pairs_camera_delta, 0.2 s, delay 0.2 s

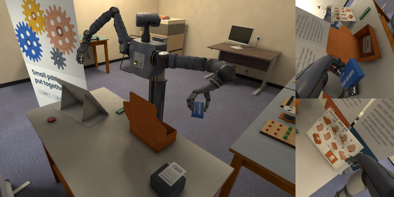R -527 -321 1474, -3 87 49, -28 46 -84, 96, tips 15 -12 123, 21 106 124, 4 106 126, -12 107 121, -28 101 104. L 255 49 883, -13 99 11, 96 15 -23, 51, tips 15 -14 124, 22 -79 125, 4 -80 125, -12 -73 122, -27 -75 109. Base. Camera 1559, 3 -87 -49

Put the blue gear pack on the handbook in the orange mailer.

R: position x=-1 y=+0 z=+0 rotation rx=+0.1 ry=+0.0 rz=-0.1 thumb thumb_x=+0 thumb_y=+0 thumb_z=+0 index index_x=+0 index_y=-1 index_z=+1 middle middle_x=+0 middle_y=-1 middle_z=+0 ring ring_x=+0 ring_y=-1 ring_z=+0 little little_x=-1 little_y=+3 little_z=-1 | L: position x=-77 y=+38 z=+57 rotation rx=-2.3 ry=+9.7 rz=+7.0 grip=-15 thumb thumb_x=+1 thumb_y=-20 thumb_z=-3 index index_x=-1 index_y=+12 index_z=-1 middle middle_x=+0 middle_y=+7 middle_z=-1 little little_x=+0 little_y=+0 little_z=+0 | base forward=+0 left=+0 turn_left=+0.0
